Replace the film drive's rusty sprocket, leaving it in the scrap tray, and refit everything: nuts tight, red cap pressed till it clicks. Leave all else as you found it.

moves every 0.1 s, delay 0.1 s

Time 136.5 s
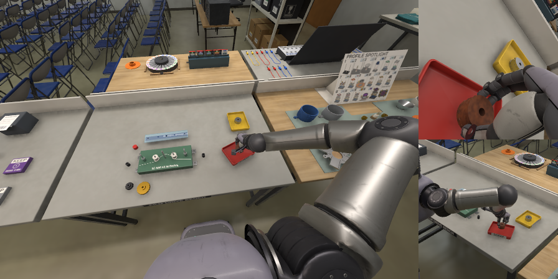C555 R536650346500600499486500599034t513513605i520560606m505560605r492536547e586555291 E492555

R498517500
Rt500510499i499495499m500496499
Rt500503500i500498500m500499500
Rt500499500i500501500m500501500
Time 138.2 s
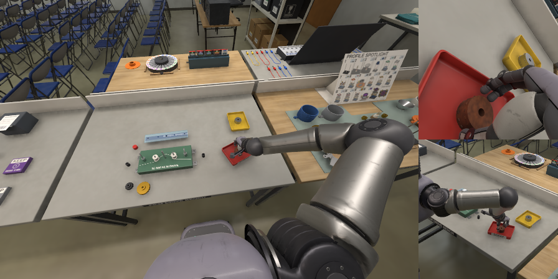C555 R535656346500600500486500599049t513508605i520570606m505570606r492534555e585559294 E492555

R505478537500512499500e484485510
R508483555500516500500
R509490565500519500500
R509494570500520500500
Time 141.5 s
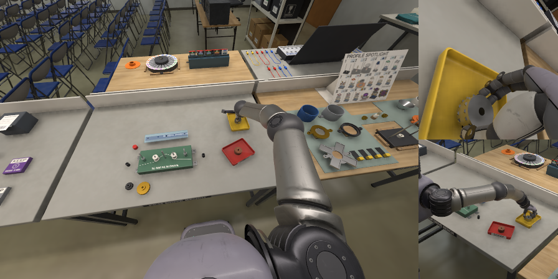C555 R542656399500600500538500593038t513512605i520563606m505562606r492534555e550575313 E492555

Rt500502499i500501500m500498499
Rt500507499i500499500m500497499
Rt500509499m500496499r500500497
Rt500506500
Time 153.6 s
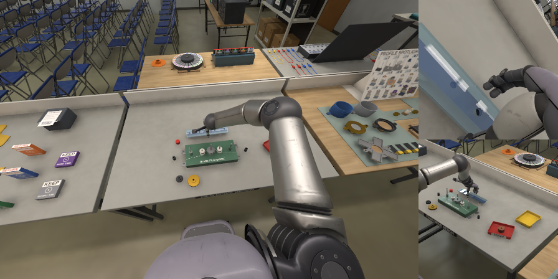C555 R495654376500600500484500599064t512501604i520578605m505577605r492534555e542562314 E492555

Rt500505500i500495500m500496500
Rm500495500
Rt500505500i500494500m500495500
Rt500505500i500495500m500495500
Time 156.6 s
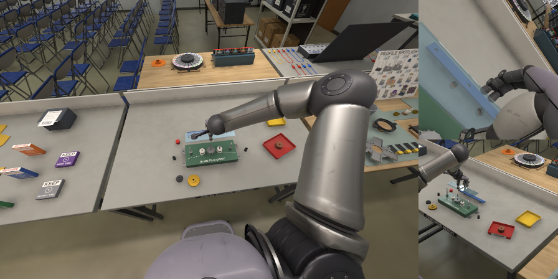C555 R499632350500600501485499599048t513509605i520569605m505569605r492536547e557541304 E492555

R501508481
hold
hold
hold
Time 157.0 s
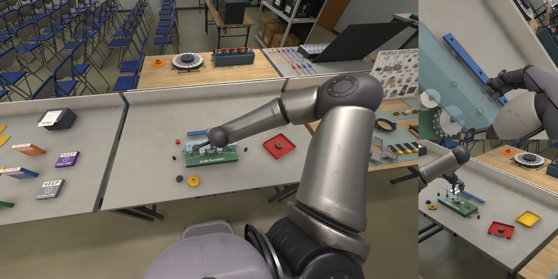C555 R500634342500600501485499599048t513509605i520569605m505569605r492536547e559542304 E492555

hold
R499502500498501500500
R499503500498501501500
R499504500498501501500
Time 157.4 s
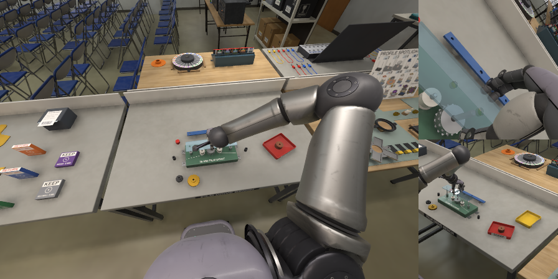C555 R500635342500600499486501599048t513509605i520569605m505569605r492536547e559542304 E492555

R499503499
R499504499
R499505499
R499505499
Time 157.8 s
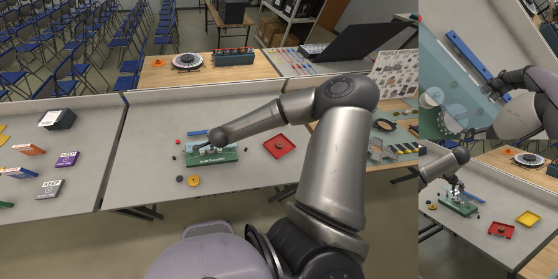C555 R500636342499600498486502599048t513509605i520569605m505569605r492536547e559543304 E492555

hold
hold
hold
hold
R499506500
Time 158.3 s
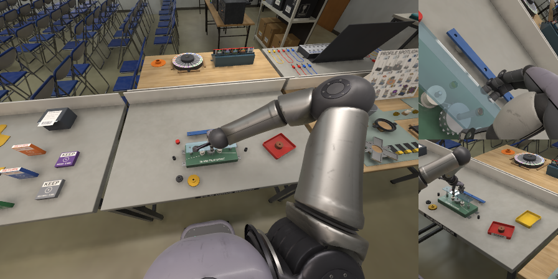C555 R500638342499600498486502599048t513509605i520569605m505569605r492536547e559543305 E492555

R499513500
R499519499
R500520499
R500519499
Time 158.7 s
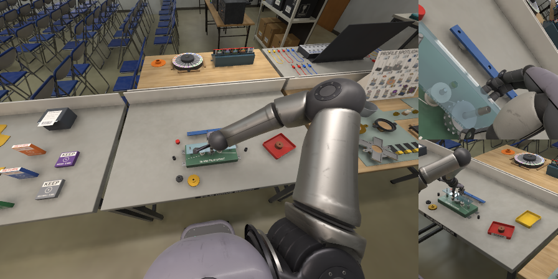C555 R500642342499600498486502599048t513509605i520569605m505569605r492536547e558546306 E492555

R500517499
R499512499
Rt501510499i499495500m500496500
Rt500503500i500498500m500499500
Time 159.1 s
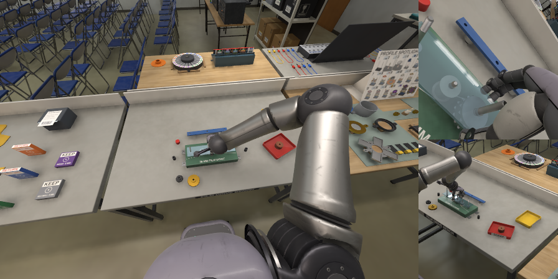C555 R500647342499600498486502599048t513509605i520569605m505569605r492536547e557550308 E492555

Rt500499500i500501500m500501500
Rt500498500i500502500m500502500
Rt500497500i500503500m500503500
Rt500496500i500504500m500504500
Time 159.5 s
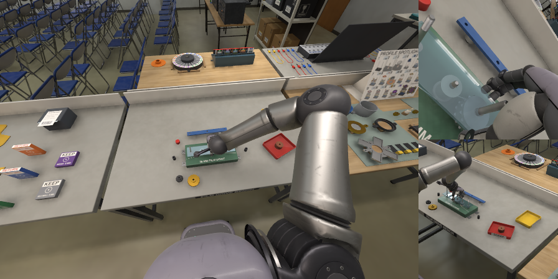C555 R500648342499600498486502599051t512507605i520571605m505571605r492536547e557550308 E492555

Ri500504500r500499504
Rt500498500r500498505
Rm500501500r500498506
Rr500499505
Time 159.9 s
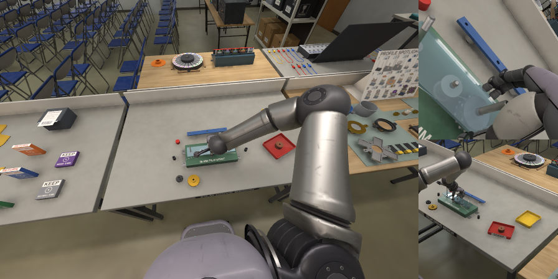C555 R500648342499600498486502599058t512503605i520575605m505574605r492534550e557550308 E492555

Rr500500504
hold
hold
R500491499
R499482498t500503500i500495500m500496500
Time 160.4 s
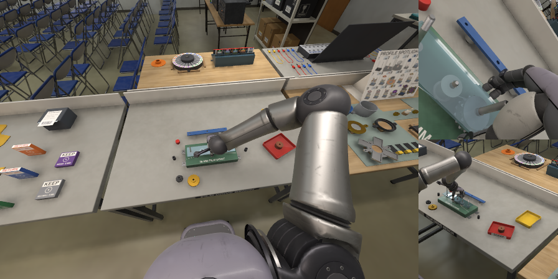C555 R500648342499600498486502599059t512503605i520575605m505574605r492534555e557550308 E492555

R494469494t500504500m500495500e503480491
R486462488t500504500i500495500e499475490
R474462478t500504500i500496500m501496500e489476492
R464469468t500504500
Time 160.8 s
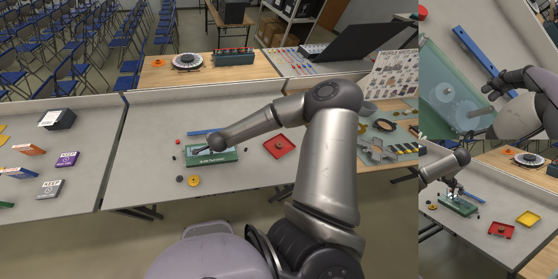C555 R499640340499600498486502599051t513506605i520570605m505570605r492534555e557545306 E492555

R456479461501500499500t500501500i500499500m500499500
R453488458t500505500i500497500m500497500r500500499
R451496457t500502500i500499500m500499500r500500501
R451504456t500504500i500498500m500498500r499500500
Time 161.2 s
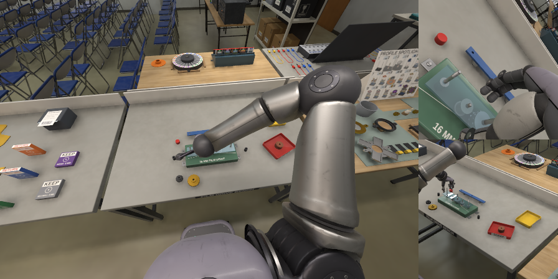C555 R486631330499600499486501599046t513509605i520568605m505568605r492534555e548539306 E492555

R453513458t500500499i500501500m500501500r500500501
R456523461t500499500e444523507
R463536467t500499500e447532507
R472545474501500500500e454538507
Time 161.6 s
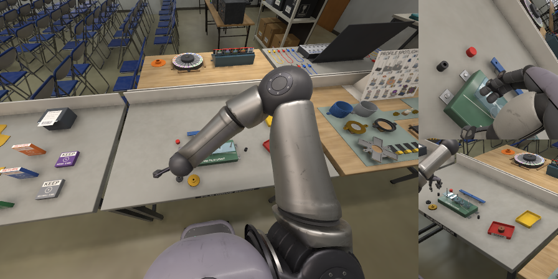C555 R471635316500600499487501599043t513512604i520567605m505567605r492534556e530542308 E492555

R482547483
R489542490
R495529495
hold
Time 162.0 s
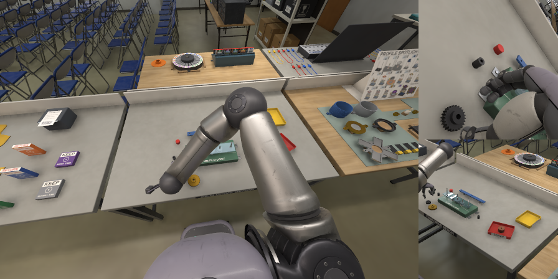C555 R464649309500600500487500599044t513511604i520567605m505568605r492534556e517554309 E492555

hold
hold
hold
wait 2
R501500500
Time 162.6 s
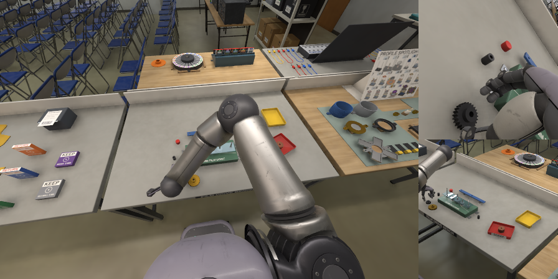C555 R463653309500600500487500599044t513511604i520567605m505568605r492534556e515557310 E492555

hold
hold
hold
R500511500
R500521500t500504500i500496500m500496500
